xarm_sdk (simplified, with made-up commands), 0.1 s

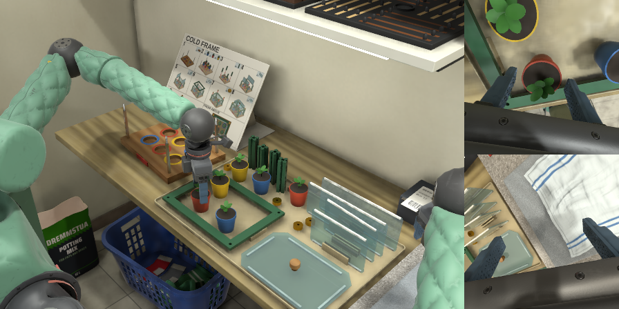R 680 -558 247, 31 14 -94, -27 -94 -23, 110. L 601 82 67, 0 0 -100, -40 -92 0, 68. Base. Camera -43 -835 920, 53 64 -55, 77 -64 0
right.set_servo_cartesian([679.7, -558.1, 246.8, -166.1, -14.8, -19.5])
right.set_gripper_position(850)
left.set_servo_cartesian([601.2, 82.3, 67.4, 179.9, 0.2, -23.7])
left.set_gripper_position(525)
base.move(0.0, 0.0, 0.0)

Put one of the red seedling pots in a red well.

right.set_servo_cartesian([679.4, -558.2, 247.0, -166.0, -14.8, -19.5])
left.set_servo_cartesian([601.1, 83.0, 54.5, 180.0, 0.0, -23.7])
base.move(-0.1, 0.0, 0.0)
